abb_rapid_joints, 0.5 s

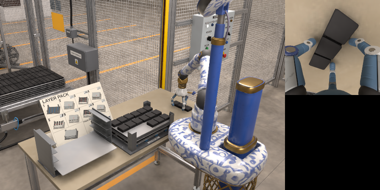R joints 55 60 27 81 -33 46 -107, 493 -331 799, 0 0 -100, -1 100 0, 92, tips 0 -54 146, 47 27 147, -46 27 147. Torso joints 555. Base. Camera -696 1166 1773, 66 -62 -43, -68 -74 1
MoveAbsJ [54.6,60.5,27.1,81.3,-32.9,46.0,-106.8], vmax, fine, tool0;
g_MoveTo 91.7;
Set_thumb [0.0,-54.2,146.3];
Set_index [46.6,27.0,146.7];
Set_middle [-46.4,26.8,146.8];
Set_torso [554.6];
Set_base [0.0,0.0,0.0];

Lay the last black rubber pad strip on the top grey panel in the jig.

MoveAbsJ [54.5,60.8,26.9,81.2,-33.0,45.7,-106.8], vmax, fine, tool0;
g_MoveTo 74.2;
Set_thumb [0.0,-43.4,146.2];
Set_index [38.0,21.9,146.7];
Set_middle [-37.9,21.8,146.8];
